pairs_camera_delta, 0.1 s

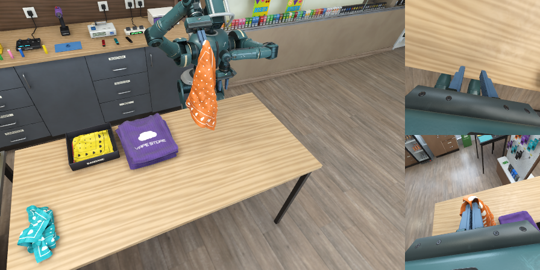R 8 -396 1075, 28 96 -4, -92 26 -30, 3. L 130 -300 1562, -2 76 64, -91 26 -33, 35. Base. Camera 1102, 6 -69 -72

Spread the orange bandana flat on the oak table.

R: position x=+0 y=+1 z=+0 rotation rx=+0.0 ry=+0.0 rz=-0.1 grip=-3 | L: position x=+0 y=+0 z=+0 | base forward=+1 left=+6 turn_left=+0.0
